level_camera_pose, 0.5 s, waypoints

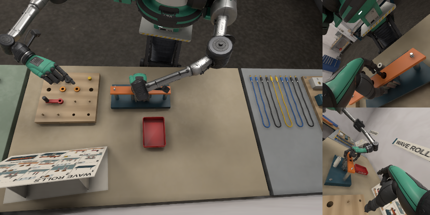R -337 707 416, 45 86 -23, 76 -51 -40, 69, tips 15 -10 124, 16 104 125, 6 44 78, -10 41 66, -21 39 59. L -22 802 444, -5 100 3, 6 3 -100, 50, tips 15 -14 124, 24 -79 126, 6 -79 126, -10 -41 65, -21 -40 59. Base. Camera 924, 9 91 40, 100 -9 0
R416677354545586477576449460069t500500500i500500500m500500500r500500500l500500500 L494700361495600503506503400050t500500500i500500500m500500500r500500500l500500500 B500500500

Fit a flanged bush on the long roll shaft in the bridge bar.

R415676354545587479577450460063t500506500i498494500m500499496r500500499l501500500 L495698361495600503506503400050i500499500r500500501l500501501
